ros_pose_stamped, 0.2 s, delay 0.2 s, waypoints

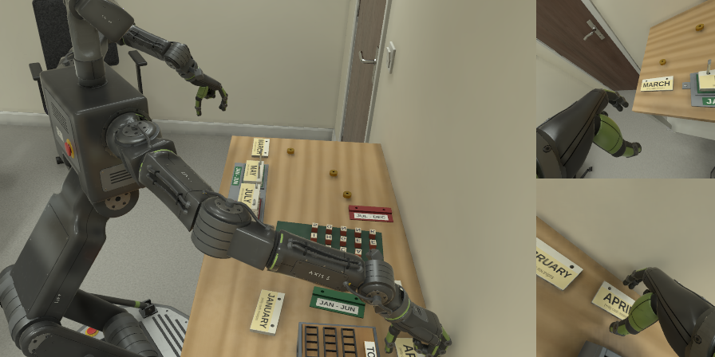R 346 -787 41, 0 -1 -100, 81 -58 1, 76, tips 15 1 125, 24 93 126, 7 92 125, -10 40 66, -21 39 59. L 448 200 145, -1 0 -100, -100 0 1, 73, tips 15 -3 124, 24 -91 125, 7 -91 125, -10 -40 66, -21 -39 60. Base. Camera -298 -1143 880, 50 67 -55, 82 -58 3
right_pose: {position: {x: 0.3459, y: -0.7866, z: 0.0414}, orientation: {x: 0.889, y: 0.458, z: -0.001, w: 0.005}}
right_gripper: {position: 0.0764}
right_thumb: {thumb_x: 0.0147, thumb_y: 0.0010, thumb_z: 0.1247}
right_index: {index_x: 0.0238, index_y: 0.0925, index_z: 0.1256}
right_middle: {middle_x: 0.0068, middle_y: 0.0922, middle_z: 0.1250}
right_ring: {ring_x: -0.0100, ring_y: 0.0402, ring_z: 0.0657}
right_little: {little_x: -0.0215, little_y: 0.0392, little_z: 0.0592}
left_pose: {position: {x: 0.4484, y: 0.1998, z: 0.1451}, orientation: {x: 0.707, y: -0.707, z: -0.003, w: 0.004}}
left_gripper: {position: 0.0728}
left_thumb: {thumb_x: 0.0151, thumb_y: -0.0027, thumb_z: 0.1241}
left_index: {index_x: 0.0242, index_y: -0.0906, index_z: 0.1252}
left_middle: {middle_x: 0.0066, middle_y: -0.0905, middle_z: 0.1252}
left_ring: {ring_x: -0.0097, ring_y: -0.0404, ring_z: 0.0658}
left_little: {little_x: -0.0209, little_y: -0.0389, little_z: 0.0598}
base: {forward: 0.0000, left: 0.0000, turn_left: 0.000}

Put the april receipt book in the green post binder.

right_pose: {position: {x: 0.3507, y: -0.7791, z: 0.0212}, orientation: {x: 0.887, y: 0.463, z: 0.000, w: 0.004}}
right_gripper: {position: 0.0761}
right_thumb: {thumb_x: 0.0148, thumb_y: 0.0009, thumb_z: 0.1247}
right_index: {index_x: 0.0237, index_y: 0.0915, index_z: 0.1254}
right_middle: {middle_x: 0.0067, middle_y: 0.0924, middle_z: 0.1250}
right_ring: {ring_x: -0.0101, ring_y: 0.0399, ring_z: 0.0651}
right_little: {little_x: -0.0213, little_y: 0.0392, little_z: 0.0592}
left_pose: {position: {x: 0.4475, y: 0.1990, z: 0.1459}, orientation: {x: 0.707, y: -0.708, z: -0.002, w: 0.003}}
left_gripper: {position: 0.0736}
left_thumb: {thumb_x: 0.0152, thumb_y: -0.0028, thumb_z: 0.1242}
left_index: {index_x: 0.0241, index_y: -0.0909, index_z: 0.1251}
left_middle: {middle_x: 0.0066, middle_y: -0.0909, middle_z: 0.1252}
left_ring: {ring_x: -0.0098, ring_y: -0.0406, ring_z: 0.0655}
left_little: {little_x: -0.0206, little_y: -0.0388, little_z: 0.0598}
base: {forward: 0.0001, left: 0.0002, turn_left: 0.001}
